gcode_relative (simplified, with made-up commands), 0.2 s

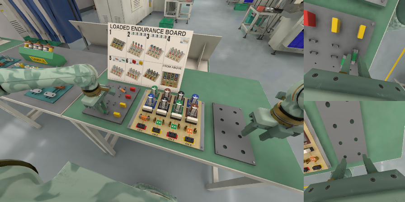R 418 -284 103, 0 0 -100, 0 -100 0, 49. L 394 359 38, 0 0 -100, -100 0 0, 21. Base. Head 17 50. Camera 145 23 495, 62 19 -76, 29 -96 0

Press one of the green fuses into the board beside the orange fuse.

T2 G91 G1 X-0.7 Y-0.8 Z-10.6
